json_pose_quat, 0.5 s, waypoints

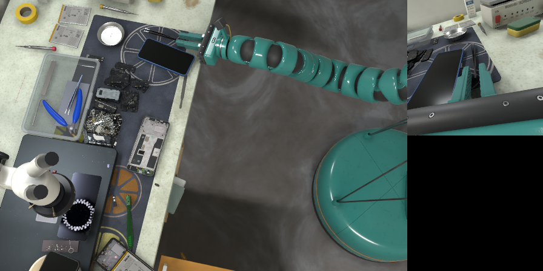R 862 -148 765, 96 -13 -24, -13 -99 0, 15. Camera 670 532 1913, 6 -33 -94, -98 -20 1
{"arm": {"position": [0.862, -0.148, 0.765], "rotation": [0.041, 0.785, -0.053, 0.616], "gripper": 0.015}}

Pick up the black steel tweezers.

{"arm": {"position": [0.862, -0.148, 0.763], "rotation": [0.039, 0.786, -0.051, 0.615], "gripper": 0.004}}
